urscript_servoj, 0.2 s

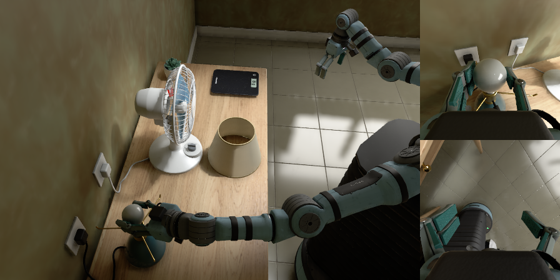R joints 69 0 46 0 -115 0, 552 -212 159, 0 0 -100, 0 -100 0, 120. L joints 45 66 27 81 -38 -46, 458 781 224, 81 42 -41, 46 -89 0, 58. Torso joints 281. Camera 0 880 1047, 50 -40 -77, -63 -78 0
servoj([1.2117, 0.0000, 0.7995, -0.0002, -2.0119, 0.0000]) # right
rq_move(0) # right
servoj([0.7918, 1.1444, 0.4731, 1.4207, -0.6682, -0.8071]) # left
rq_move(132) # left
set_torso([0.281])

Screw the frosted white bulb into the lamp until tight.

servoj([1.2112, -0.0008, 0.8010, -0.0009, -2.0126, 0.0000]) # right
servoj([0.7883, 1.1464, 0.4740, 1.4217, -0.6687, -0.8101]) # left
rq_move(98) # left
